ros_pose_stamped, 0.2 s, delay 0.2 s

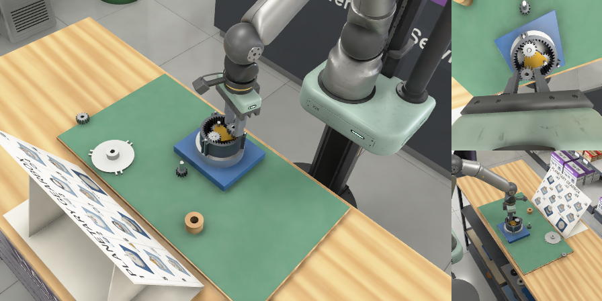R 461 -62 128, 0 1 -100, -31 -95 -1, 32. Camera 1027 360 866, -51 -40 -76, -68 73 8
pose: {position: {x: 0.4608, y: -0.0622, z: 0.1278}, orientation: {x: -0.988, y: 0.156, z: 0.003, w: 0.003}}
gripper: {position: 0.0321}

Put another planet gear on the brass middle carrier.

pose: {position: {x: 0.4607, y: -0.0615, z: 0.1173}, orientation: {x: -0.988, y: 0.156, z: 0.003, w: 0.003}}
gripper: {position: 0.0003}
